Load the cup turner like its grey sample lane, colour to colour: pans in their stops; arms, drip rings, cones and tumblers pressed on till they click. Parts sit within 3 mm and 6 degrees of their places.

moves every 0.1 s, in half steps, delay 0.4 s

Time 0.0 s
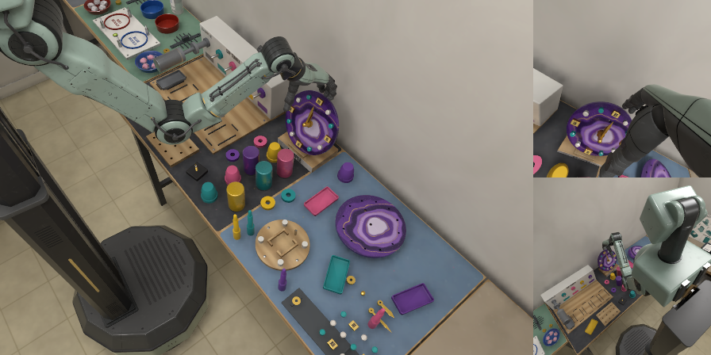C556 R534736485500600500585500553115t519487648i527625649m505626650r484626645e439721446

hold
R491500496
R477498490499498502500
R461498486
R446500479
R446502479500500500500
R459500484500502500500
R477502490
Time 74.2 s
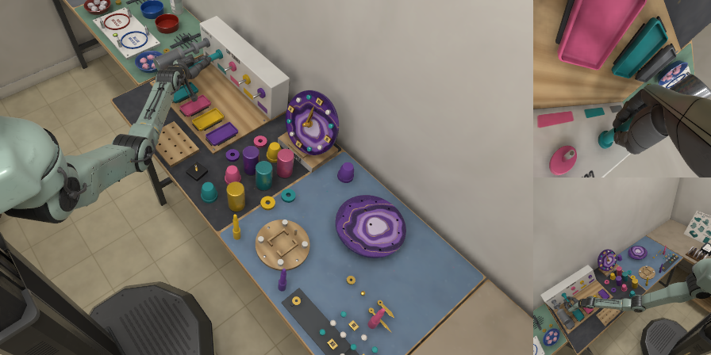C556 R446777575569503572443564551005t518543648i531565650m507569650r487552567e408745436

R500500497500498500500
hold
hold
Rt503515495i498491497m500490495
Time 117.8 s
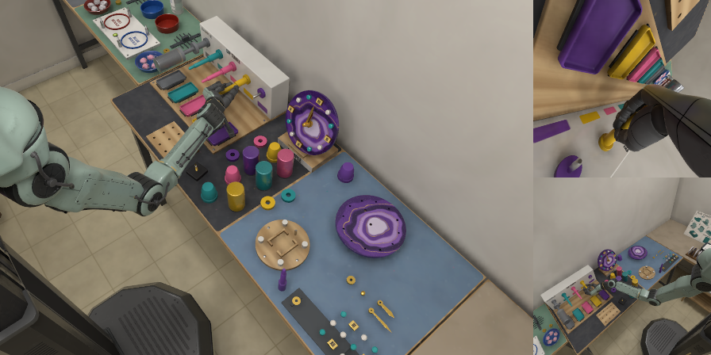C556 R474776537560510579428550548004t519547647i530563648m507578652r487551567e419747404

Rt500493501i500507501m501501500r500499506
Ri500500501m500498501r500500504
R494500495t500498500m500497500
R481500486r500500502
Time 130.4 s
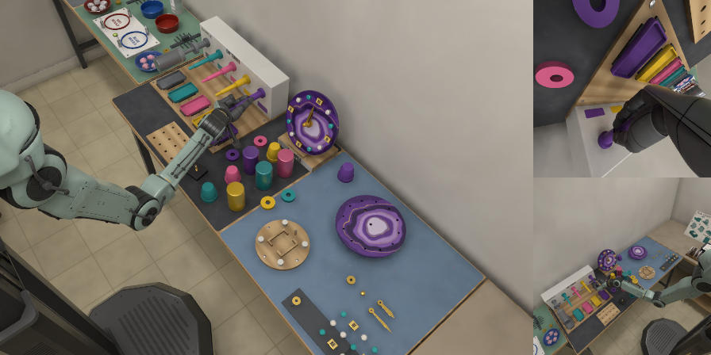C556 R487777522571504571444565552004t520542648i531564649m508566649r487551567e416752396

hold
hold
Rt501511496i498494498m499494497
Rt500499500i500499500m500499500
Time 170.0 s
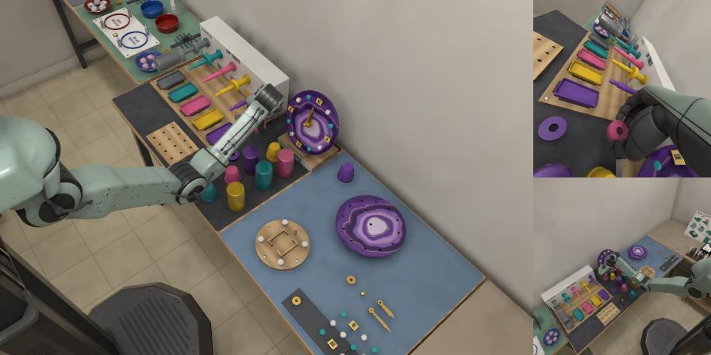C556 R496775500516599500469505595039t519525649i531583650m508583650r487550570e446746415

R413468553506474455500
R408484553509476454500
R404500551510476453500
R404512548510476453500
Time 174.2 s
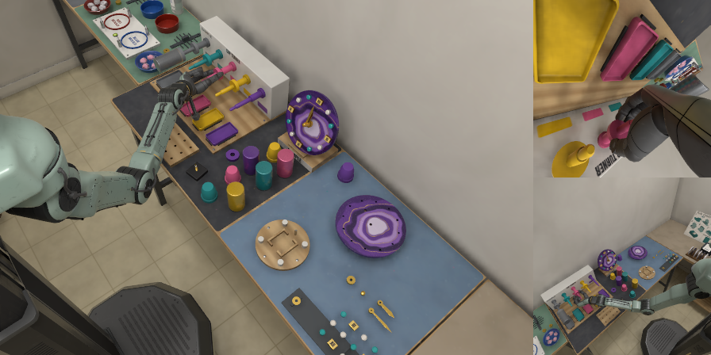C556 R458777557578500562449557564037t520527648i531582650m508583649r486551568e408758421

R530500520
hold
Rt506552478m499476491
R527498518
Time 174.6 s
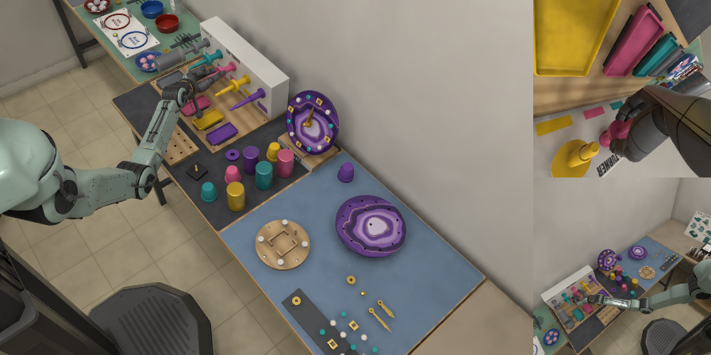C556 R459777558578501563448557564037t519526649i531581649m508581649r486551567e409756422

R517498510
R509500502
R504500498
R500500497
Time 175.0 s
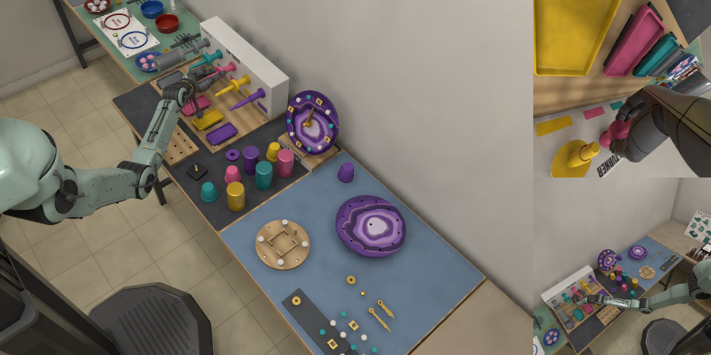C556 R459777558578501563448557563036t519526648i531581649m508582648r486551567e409756422

R500500497
hold
R500500497
hold
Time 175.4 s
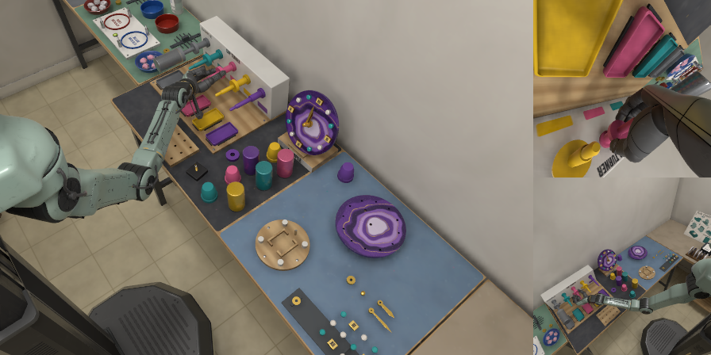C556 R459777558578501563448557564037t519526648i531582650m508582649r486551567e409757421

Rt504540487i497480494m499481493
Rt501514497i499493498m500493498
Rt500499500i500501500m501500500
Rm501501500
R501498496i500501500m500501500
Rt500501500m500501500
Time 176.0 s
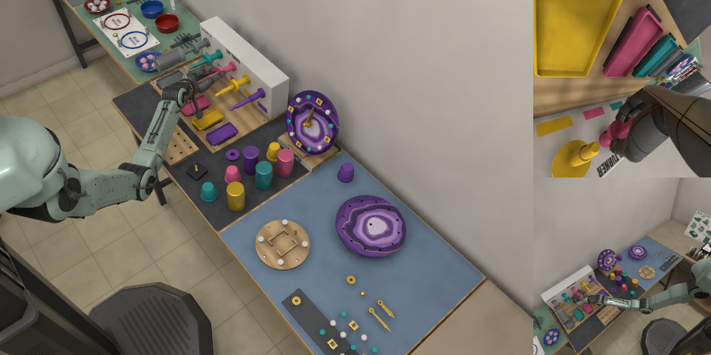C556 R459777558578501563448557564038t519525649i531582650m507582649r486551567e409757421

Rt500498500i500502500m500502500
Rt500494500i499506500m500506500r500499503
Rt500493500i499511500m500511500r501498507
Rr501497508
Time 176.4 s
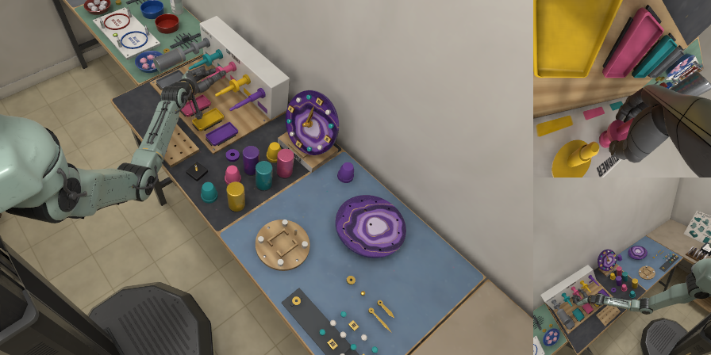C556 R458777557578501563448557564042t519524649i531585650m508585650r486551567e409758421

Ri500504500m500504500r500498508
Rt501500500
R498500499m500499500r500500503
R487500490
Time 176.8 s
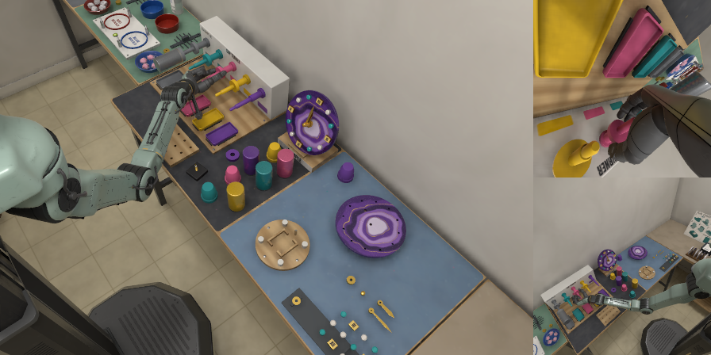C556 R459777557578501562449557564058t519517649i531594650m508595650r487549574e409758421

R471500478499498502500
R453502462r500500501
R440498453500500503500
R438494449502506514500
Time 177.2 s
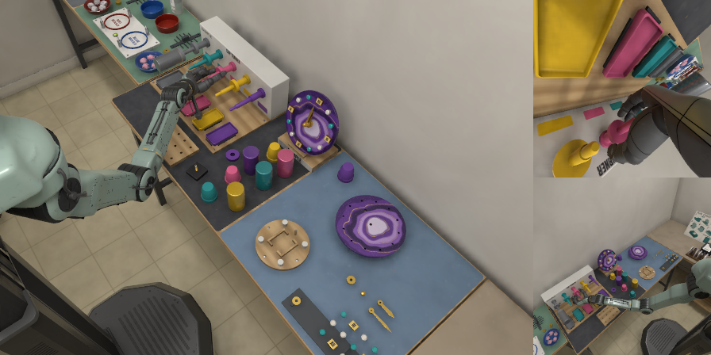C556 R457777556578501563448557564059t520517649i531595650m508595650r487548579e408758420

R446488449503512530500
R460486450503516542500
R474486451503520550500
R487488450500522553500
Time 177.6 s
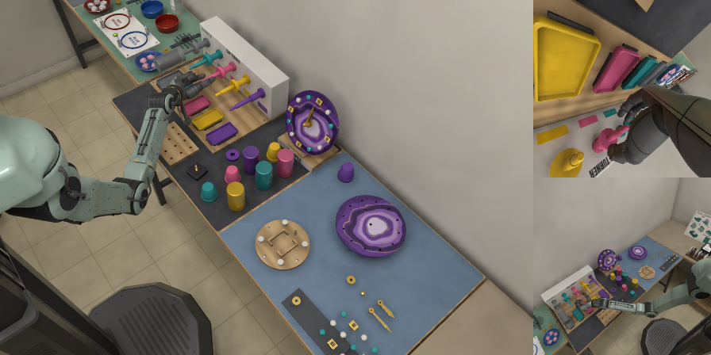C556 R445777547578505562446554564059t520517649i531595650m508595650r487548580e403765410

R498490449499524554500
R509494442498526553500
R517496438496528552500
R527498433494530551500
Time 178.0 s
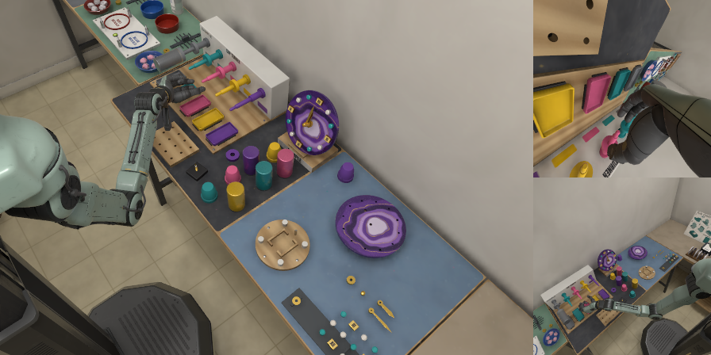C556 R439775535579532552439533573059t520517649i531595650m508595650r487548580e401768405

R535502429493532550500
R543506425494534548500
R551510421492536547500
R559514421491538546500
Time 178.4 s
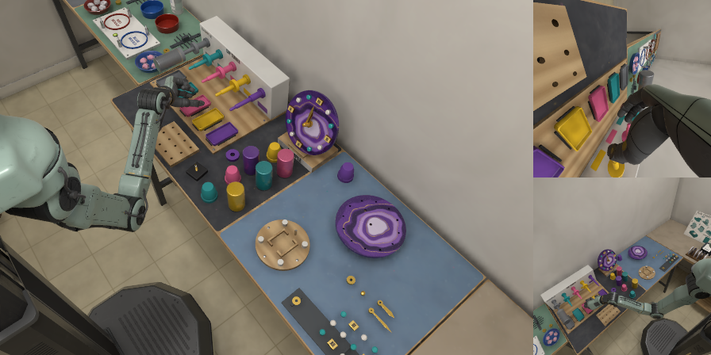C556 R441775521569563536447511584059t520517649i531595650m508595650r487548580e404769401

R563516425492540544500
R568518429495542544500
R570522433494542541500
R571524441494542541500
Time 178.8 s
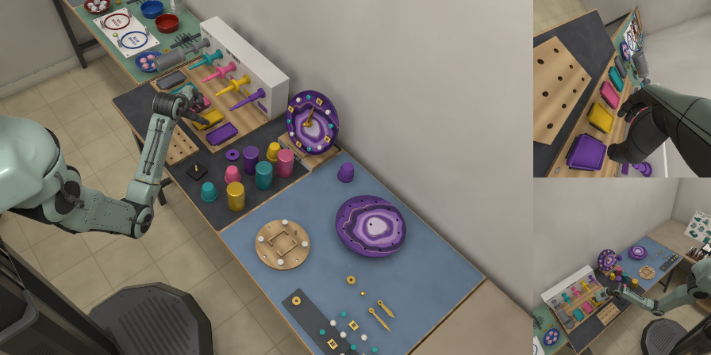C556 R451779503549586516468500595059t520517649i531595650m508595650r487548580e409770397

R571528448497542540500
R563534462499536534500
R551538476501530526500
R530536487501518516500
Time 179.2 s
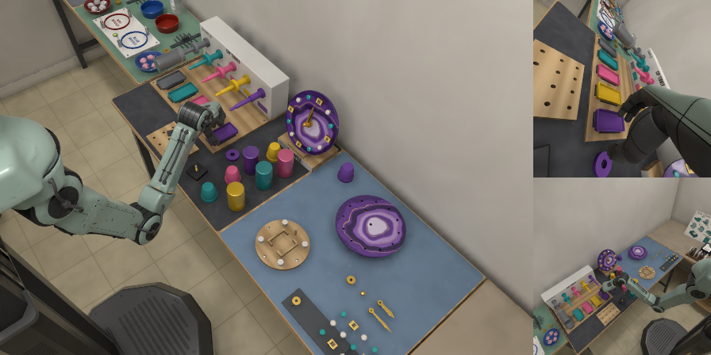C556 R465784487521598502500498600059t520517649i531595650m508595650r487548580e416770394

R511534496
R503522500
R500506500
hold
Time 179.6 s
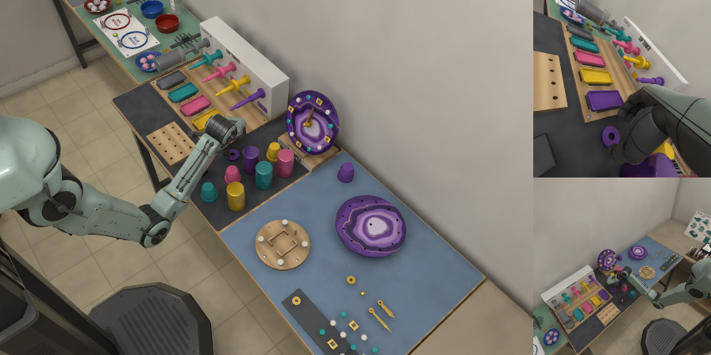C556 R475792481500600500522500598059t520517649i531595650m508595650r487548580e421770391

hold
hold
R497514500
R496528502500502500500
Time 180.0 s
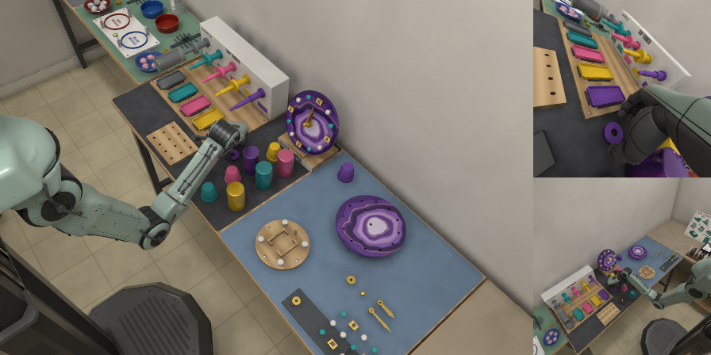C556 R475795481500600500522500598059t520517649i531595650m508595650r487548580e420770390

R497530500
R498524499
R500514500
hold
R500504500
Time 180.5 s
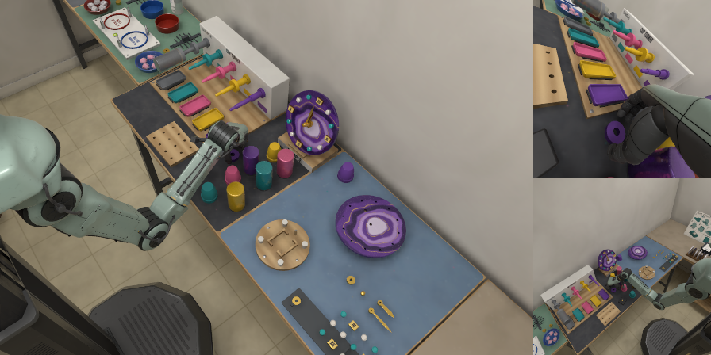C556 R474799481500600500523500597059t520517649i531595650m508595650r487548580e419771389

hold
Rt500502500i500498500m500498500
Rt500505500i500495500m500495500
Rt500509500i500491500m500491500
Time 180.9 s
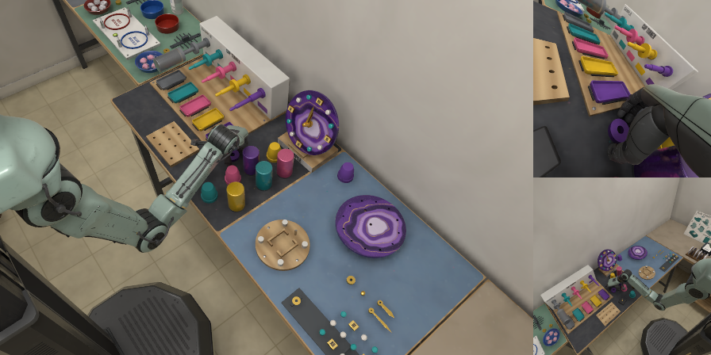C556 R474801481500600500523500597059t520517649i531595650m508595650r487548580e419771389

Rt500512500i500489500m500489500
Rt500512500i500488500m500489500
Rt500512500i500489500m500489500
R500504503500500500500t500502500i500499500m500499500
Rt500509498i499498499m500498498r500501499
Rt501517496i499496498m500496497r500500496
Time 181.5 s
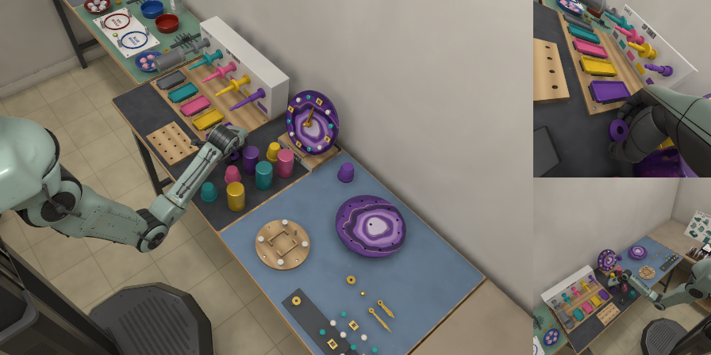C556 R474801481500600500523500597042t520522649i531583650m508583650r487548580e419771389

Rt501522495i499492498m500493497
R500500500t501519496m500492497r500500496
R500484500t501519496i499490498m499490497r500500497
R499468502501498496500t501516497i499491498m499491498r500500497
